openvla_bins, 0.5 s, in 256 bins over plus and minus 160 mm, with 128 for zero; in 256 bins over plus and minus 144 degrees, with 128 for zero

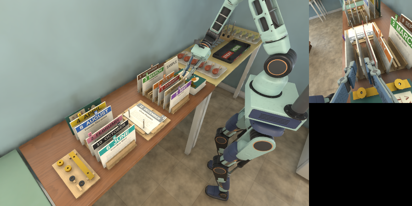R 190 -169 1049, -54 84 -1, -74 -48 48, 24. Base. Camera 744, 2 -72 -69

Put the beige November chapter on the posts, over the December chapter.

121 141 131 128 128 128 44 128 128 128
